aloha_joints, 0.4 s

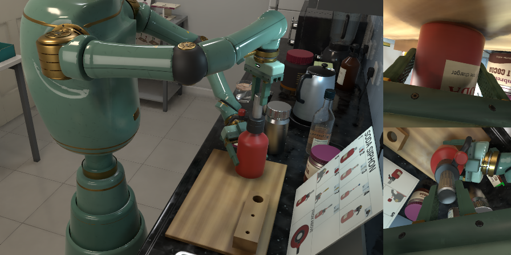R joints 95 11 -83 67 -132 121 153, 533 -49 274, 0 0 -100, -67 75 0, 27. L joints 66 22 -101 79 -150 6 -145, 532 -45 59, 44 -76 -48, 87 49 1, 92. Torso joints 447. Base. Camera 465 -1059 740, -11 86 -50, 99 15 4
[1.149, 0.390, -1.755, 1.379, -2.617, 0.109, -2.526, 0.84, 1.664, 0.185, -1.451, 1.167, -2.299, 2.105, 2.677, 0.24, 0.447, 0.000, 0.000, 0.000]

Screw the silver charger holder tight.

[1.151, 0.391, -1.757, 1.381, -2.613, 0.111, -2.524, 0.74, 1.654, 0.188, -1.437, 1.178, -2.322, 2.113, 2.798, 0.40, 0.447, 0.000, 0.000, 0.000]
